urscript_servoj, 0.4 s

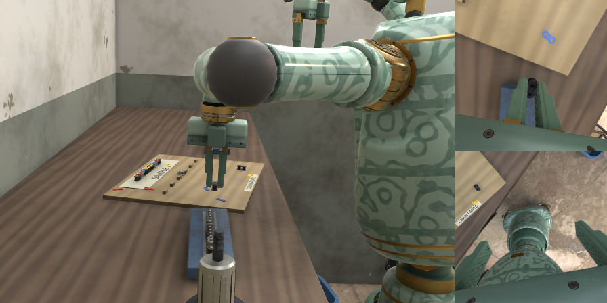R joints 142 33 -94 106 -93 121 -146, 394 -118 1171, 0 0 -100, 0 -100 0, 110. L joints 127 85 -121 139 119 -102 30, 338 336 919, 1 0 -100, -82 -57 -1, 11. Torso joints 264. Camera -229 1091 1205, 57 -79 -23, -81 -59 5
servoj([2.4763, 0.5702, -1.6457, 1.8531, -1.6191, 2.1038, -2.5555]) # right
rq_move(0) # right
servoj([2.2138, 1.4792, -2.1053, 2.4239, 2.0816, -1.7829, 0.5271]) # left
rq_move(229) # left
set_torso([0.264])

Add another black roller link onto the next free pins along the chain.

servoj([2.4720, 0.5700, -1.6474, 1.8553, -1.6209, 2.1002, -2.5530]) # right
servoj([2.2526, 1.9053, -2.0452, 2.4415, 2.1638, -2.0823, 0.3394]) # left
rq_move(236) # left
set_torso([0.266])
